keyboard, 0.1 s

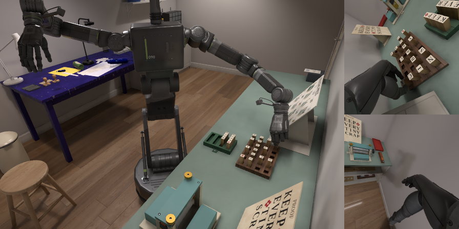R -499 242 798, 0 100 0, 13 0 -99, 96, tips 15 -12 123, 21 106 124, 4 106 125, -13 107 122, -28 104 102. L 481 660 804, 26 96 -7, 54 -9 83, 10, tips 14 -30 124, 15 -65 125, 6 -44 74, -10 -40 66, -21 -39 59. Base. Camera 722, -2 52 85, 100 3 0

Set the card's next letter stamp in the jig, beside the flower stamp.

L> x6 thumb 0 -3 0 index 1 2 0
